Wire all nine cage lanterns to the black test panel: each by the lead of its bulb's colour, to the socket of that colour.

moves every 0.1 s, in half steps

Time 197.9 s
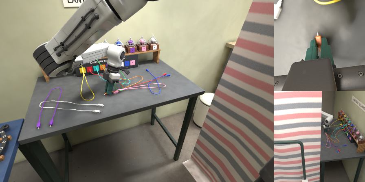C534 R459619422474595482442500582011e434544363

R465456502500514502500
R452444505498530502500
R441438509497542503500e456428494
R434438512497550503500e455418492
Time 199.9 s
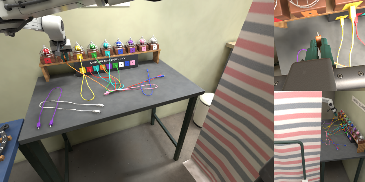C534 R395582454482588543592500539011e417509350

R470520532
R483516521
R493508511
hold
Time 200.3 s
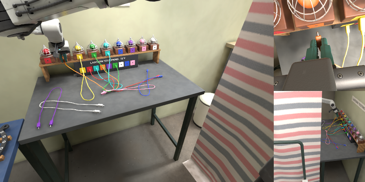C534 R390586459482588543592500539011e418512356

hold
hold
R498500500
R497500505
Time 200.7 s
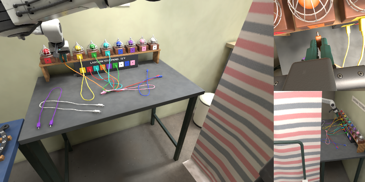C534 R390586459481588543592500539011e418512356

R495500513
R495500513
R496500509
R496498509
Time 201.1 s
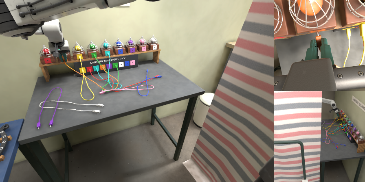C534 R389586462482588543592500539011e418513359

R495498511e499494512
R495498513
R492498519
R491496523
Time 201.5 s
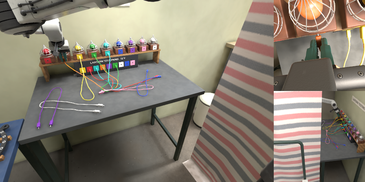C534 R388586463483589541592500539011e418512361

R488496524
R488498524
hold
hold
R489498522509500504500
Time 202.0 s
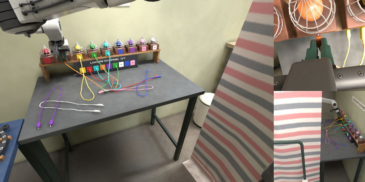C534 R388586463483590540592500539011e419512363

R491500521515500507500
R491500521519500508500
R491500523517500508500
R490500524
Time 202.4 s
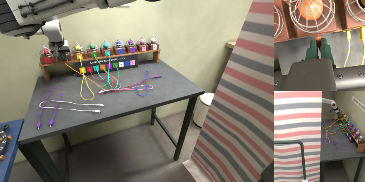C534 R388586463482588544592500539011e419513361

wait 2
R495500513
R500500502511500505511
R500500500509500504500
hold
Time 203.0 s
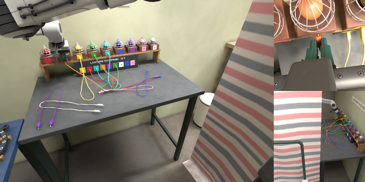C534 R388586463481587546592500539011e419513359

hold
hold
hold
hold
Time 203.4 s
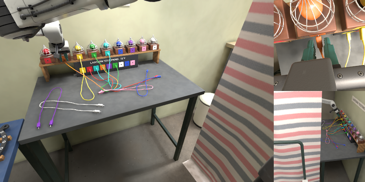C534 R388586463480586547592500539022e419514358

hold
hold
R500498500487500495500
R500498500477500491478e498476547
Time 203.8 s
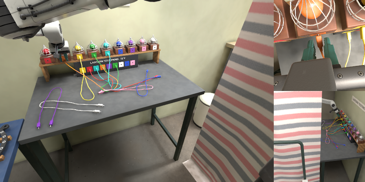C534 R388586463481588544592500539022e419513360

R502496502483500492500
hold
R500498498498500500500
hold
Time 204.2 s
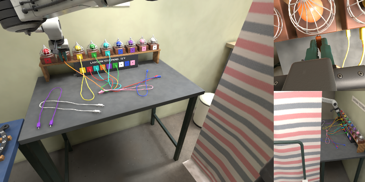C534 R388586463484591538592500539011e418511364

hold
hold
R500500500
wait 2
R500498502
R499496504498500500500
R497496505
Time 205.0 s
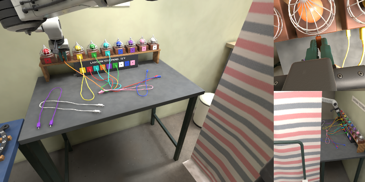C534 R388586463485592537592500539011e418511365

R496496509498500500500
R493496515
R492498517
R494498515
